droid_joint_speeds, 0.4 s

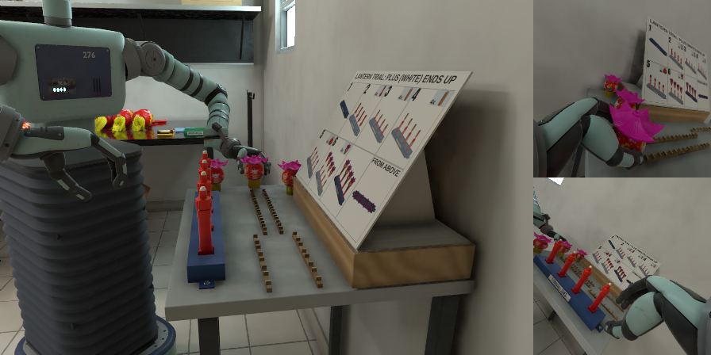R joints 92 60 -108 55 -12 69 75, 622 -246 958, -2 45 -89, 47 79 39, 30, tips 13 18 105, 18 60 105, 4 61 105. L joints 6 69 -39 123 135 51 -24, 456 285 840, 65 -61 -44, -68 -73 0, 51, tips 13 -7 105, 18 -70 106, 3 -70 105. Torso joints 230. Base. Camera 1096 -492 1107, -58 76 -28, 79 61 0

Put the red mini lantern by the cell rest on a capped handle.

[0.00, 0.00, 0.00, -0.01, 0.00, 0.00, 0.00, 0.62, 0.000, 0.000, 0.000, 0.000, 0.000, 0.000, 0.000, 0.000, 0.000, 0.52, -0.31, -0.18, 0.21, 0.12, 0.79, -0.82, 0.55, 0.000, 0.000, 0.000, 0.000, 0.000, 0.000, 0.000, 0.000, 0.000, 0.000, 0.000, 0.000, 0.000]
